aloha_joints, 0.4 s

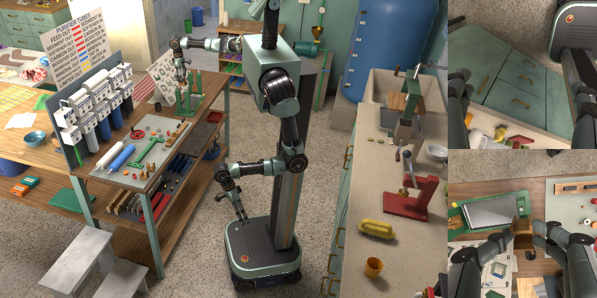R joints 10 66 68 64 -96 -79, 394 -659 271, -8 3 -100, 51 86 -2, 22, tips 0 -20 146, 12 19 146, -12 20 147. L joints -20 9 109 -1 -111 90, 223 313 77, -36 17 -92, -5 -99 -16, 126, tips 0 75 145, 12 -74 147, -12 -74 147. Torso joints 934. Base. Camera 486 1362 1293, -13 -77 -62, -98 18 -1
[-0.343, 0.153, 1.906, -0.016, -1.938, 1.569, 1.00, 0.000, 0.075, 0.145, 0.012, -0.074, 0.147, -0.012, -0.074, 0.147, 0.179, 1.159, 1.193, 1.122, -1.670, -1.380, 0.18, 0.000, -0.020, 0.146, 0.012, 0.019, 0.146, -0.012, 0.020, 0.147, 0.934, 0.000, 0.000, 0.000]

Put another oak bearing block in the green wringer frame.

[-0.343, 0.152, 1.906, -0.016, -1.938, 1.569, 1.00, 0.000, 0.075, 0.145, 0.012, -0.074, 0.147, -0.012, -0.074, 0.147, 0.146, 1.150, 1.207, 1.111, -1.619, -1.401, 0.06, 0.000, -0.011, 0.143, 0.012, 0.013, 0.144, -0.012, 0.013, 0.145, 0.934, 0.000, 0.000, 0.000]
